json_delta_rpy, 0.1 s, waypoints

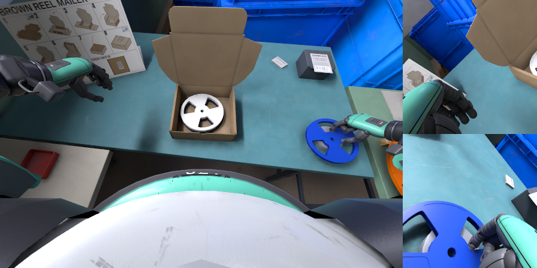R 312 -510 39, 0 1 -100, 89 46 0, 15, tips 14 24 124, 17 66 124, 7 43 68, -10 40 60, -21 40 55. L 373 284 212, 12 -6 -99, -93 34 -14, 26, tips 15 -26 125, 21 -68 126, 4 -67 125, -13 -67 122, -27 -70 109. Base. Head 0 63. Camera 82 1 562, 41 0 -91, 0 -100 0

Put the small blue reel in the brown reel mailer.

{"right": {"position": {"x": 2.8, "y": 9.5, "z": 63.7}, "rotation": {"roll": 0.1, "pitch": -0.1, "yaw": 0.1}, "grip": 0.01, "thumb": {"thumb_x": 3.3, "thumb_y": 19.4, "thumb_z": -5.1}, "index": {"index_x": 0.9, "index_y": -18.6, "index_z": -5.8}, "middle": {"middle_x": 0.0, "middle_y": 1.1, "middle_z": -5.5}, "ring": {"ring_x": -0.9, "ring_y": 1.6, "ring_z": -5.2}, "little": {"little_x": -0.5, "little_y": 0.7, "little_z": -3.6}}, "left": {"position": {"x": 0.3, "y": 0.0, "z": 0.3}, "rotation": {"roll": 0.5, "pitch": 0.0, "yaw": -0.6}, "thumb": {"thumb_x": -0.1, "thumb_y": -0.6, "thumb_z": 0.0}, "index": {"index_x": 0.0, "index_y": -0.1, "index_z": -0.9}, "middle": {"middle_x": 0.0, "middle_y": -0.1, "middle_z": 0.8}, "ring": {"ring_x": 0.0, "ring_y": 0.1, "ring_z": 0.0}, "little": {"little_x": 0.0, "little_y": 0.2, "little_z": 0.0}}, "base": {"forward": 0.1, "left": -0.2, "turn_left": 0.0}, "head": {"pan": 0.0, "tilt": -0.2}}
